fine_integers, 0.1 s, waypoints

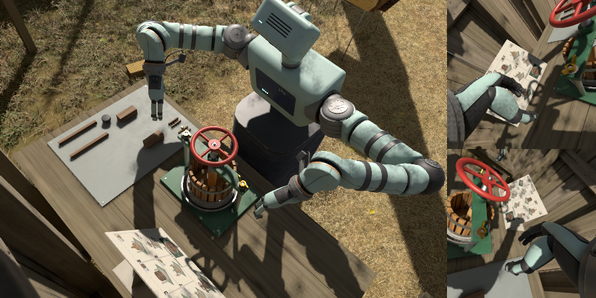R 535 -144 286, 0 0 -100, 69 72 0, 50, tips 12 8 105, 18 70 105, 3 70 105. L 507 295 259, -1 0 -100, -93 37 1, 43, tips 13 -12 105, 17 -67 105, 4 -67 105. Base. Camera 871 414 1042, -43 -36 -83, -73 68 8
53501,-14390,28648,11703,29145,39,4979,1249,775,10453,1766,7007,10514,333,7020,10487,50656,29516,25923,17536,-26004,-63,4335,1278,-1151,10465,1746,-6748,10544,387,-6743,10521,0,0,0

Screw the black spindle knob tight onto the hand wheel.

54770,-19602,27696,11241,29354,38,5046,1265,676,10449,1762,7028,10514,338,7103,10482,50654,29617,25871,17610,-25974,-115,4377,1294,-1123,10465,1742,-6765,10506,387,-6762,10525,76,-63,-4
